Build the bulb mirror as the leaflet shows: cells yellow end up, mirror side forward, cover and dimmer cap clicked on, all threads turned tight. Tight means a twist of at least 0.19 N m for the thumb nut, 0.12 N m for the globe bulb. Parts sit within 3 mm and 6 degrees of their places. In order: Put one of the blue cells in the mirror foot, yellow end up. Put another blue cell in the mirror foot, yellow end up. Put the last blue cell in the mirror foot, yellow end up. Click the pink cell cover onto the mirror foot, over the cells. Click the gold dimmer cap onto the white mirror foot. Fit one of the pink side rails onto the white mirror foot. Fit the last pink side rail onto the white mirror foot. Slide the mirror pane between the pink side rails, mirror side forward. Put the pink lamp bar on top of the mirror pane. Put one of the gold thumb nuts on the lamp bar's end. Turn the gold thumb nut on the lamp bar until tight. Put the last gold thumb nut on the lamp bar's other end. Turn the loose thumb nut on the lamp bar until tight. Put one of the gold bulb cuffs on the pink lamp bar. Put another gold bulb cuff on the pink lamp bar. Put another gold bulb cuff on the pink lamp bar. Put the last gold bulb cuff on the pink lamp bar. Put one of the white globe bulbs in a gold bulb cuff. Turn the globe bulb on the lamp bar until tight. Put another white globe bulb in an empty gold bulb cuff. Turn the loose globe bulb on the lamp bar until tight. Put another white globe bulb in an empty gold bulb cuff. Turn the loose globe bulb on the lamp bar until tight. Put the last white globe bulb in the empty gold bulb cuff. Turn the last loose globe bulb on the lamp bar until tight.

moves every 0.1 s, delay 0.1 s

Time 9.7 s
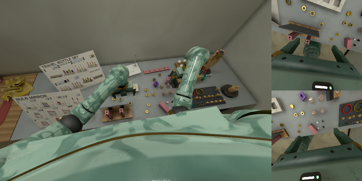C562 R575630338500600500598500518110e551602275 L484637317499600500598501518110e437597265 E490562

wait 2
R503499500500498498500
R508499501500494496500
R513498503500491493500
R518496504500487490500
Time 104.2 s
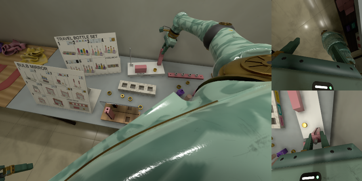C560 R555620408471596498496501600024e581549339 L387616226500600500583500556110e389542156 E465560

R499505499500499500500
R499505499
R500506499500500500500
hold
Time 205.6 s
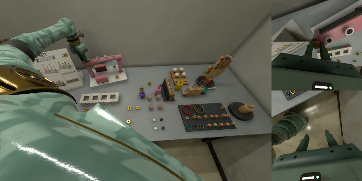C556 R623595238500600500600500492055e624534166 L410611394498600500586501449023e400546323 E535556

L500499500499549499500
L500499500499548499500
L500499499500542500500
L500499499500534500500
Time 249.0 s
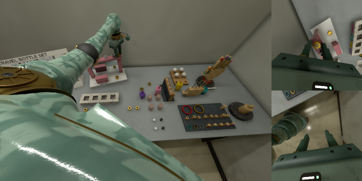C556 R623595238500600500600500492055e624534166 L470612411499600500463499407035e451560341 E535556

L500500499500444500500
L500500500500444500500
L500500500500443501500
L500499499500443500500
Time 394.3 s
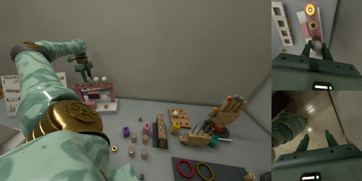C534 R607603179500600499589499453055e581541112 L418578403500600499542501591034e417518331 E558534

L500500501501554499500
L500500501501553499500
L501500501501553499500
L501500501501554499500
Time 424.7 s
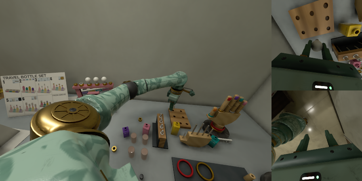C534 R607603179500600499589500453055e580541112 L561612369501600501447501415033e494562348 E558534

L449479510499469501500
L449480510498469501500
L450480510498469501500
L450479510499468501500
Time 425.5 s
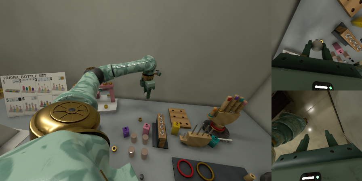C534 R607603179500600499589500453055e580541112 L518593378500600500536500407033e453547353 E558534

L450479511499469500500
L450479510499468501500
L450479510499468501500
L450479511499469501500
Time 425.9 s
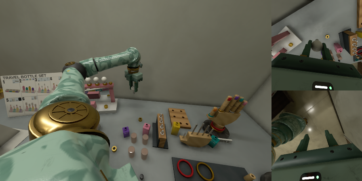C534 R607603179500600499589500453055e581541112 L497584383500600500575500434033e437539348 E558534

L450479511500469500500
L450479510500469501500
L449479510499469501500e478491483
L451479510499470501500
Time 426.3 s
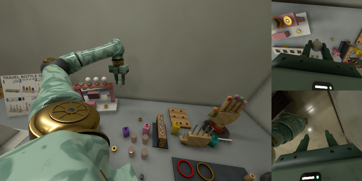C534 R607603179500600499589499453055e581541112 L475575388500600499597500475033e424533341 E558534

L451479511500470501500
L450479510500469501500
L450479510500469501500
L450479510500470501500
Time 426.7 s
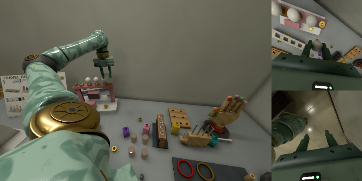C534 R607603179500600499589500453055e581541112 L453566392500600499598500521033e417528334 E558534

L451479511500470501500e496488492
L451479511500469501500e499489495
L451480510500469501500e502488498
L450480510500469501500
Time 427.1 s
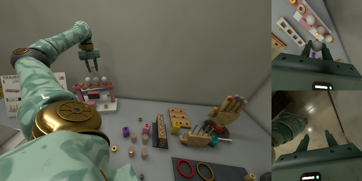C534 R607603179500600499589499453055e581541112 L432556397500600498578501563033e415522331 E558534

L453483510501467502500
L460489509501464502500
L465504508500463501500
L468524507500463501500
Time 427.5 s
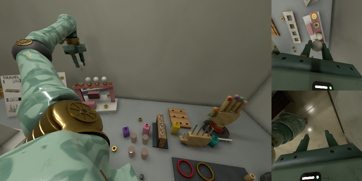C534 R607603179500600499589499453055e580541112 L413550401500600498536501593033e419516332 E558534

L476538506500466502500
L488543504500470502500
L497539501500477501500e490514495
L501528499501485500500e490510495
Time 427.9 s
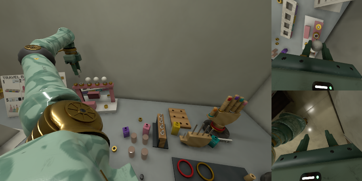C534 R607602179500600499589499453055e581541112 L405566403499600498488502599033e419521334 E558534

L501516499501491500500
L500506500
hold
hold
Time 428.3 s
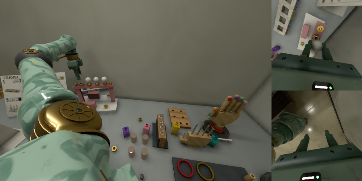C534 R607603179500600499589499453055e581541112 L405573403500600499476501597033e416523332 E558534

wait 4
L501500500
hold
hold
hold
L500500499
L499502498
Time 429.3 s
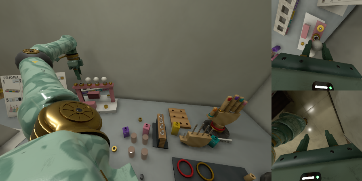C534 R607603179500600499589499453055e581541112 L405573403500600499477501597033e416523332 E558534

L499504497
L499505497
L499505498
L499505499
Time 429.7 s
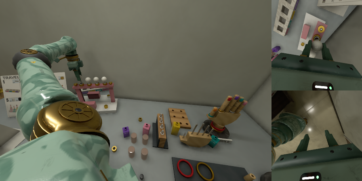C534 R607603179500600499589499453055e581541112 L405574402500600499477501597033e415523331 E558534

L500505500
L500505500
L500506500
L500505500
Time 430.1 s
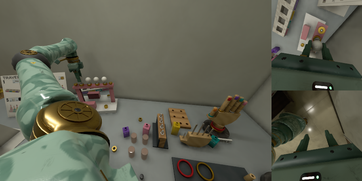C534 R607603179500600499589499453055e581541112 L405577402500600499477501597033e415524331 E558534

L501503500
L500500500
hold
hold
L501500500
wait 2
L501500500500505500500
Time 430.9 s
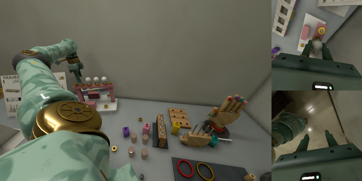C534 R607603179500600499589499453055e581541112 L405577402500600499477501597033e415524331 E558534

L501500500500519500500
L501499500500533499500
L501499500500545499500
L502499500500553499500
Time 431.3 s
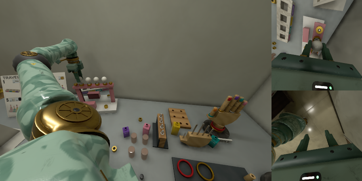C534 R607602179500600499589499453055e581541112 L405577401499600498503502600033e414525331 E558534

L502499500500556499500
L502500500500556498500
L502500500500556498500
L502499500500556499500
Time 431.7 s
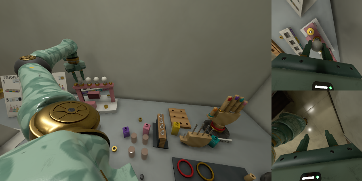C534 R607602179500600499589499453055e581541112 L404578401499600498574502567034e414529331 E558534

L502499500500556499500
L502500500500556498500
L502500500500556498500
L502499501500556498500
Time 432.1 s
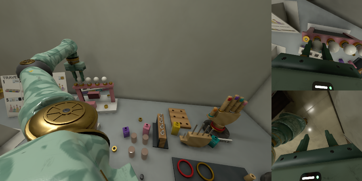C534 R607602179500600499589499453055e581541112 L404578401498600499599502490033e413532331 E558534

L503499500500556498500
L503499500500556499500
L502500500499556499500
L502500500499556499500
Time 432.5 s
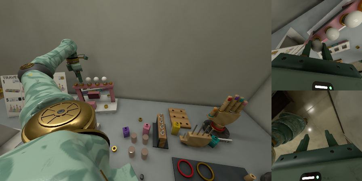C534 R607602179500600499589499453055e581541112 L404578401498600500559501420033e412535330 E558534

L503500500500556499500
L503500500500556499500
L502500499500556499500
L502499499500556499500
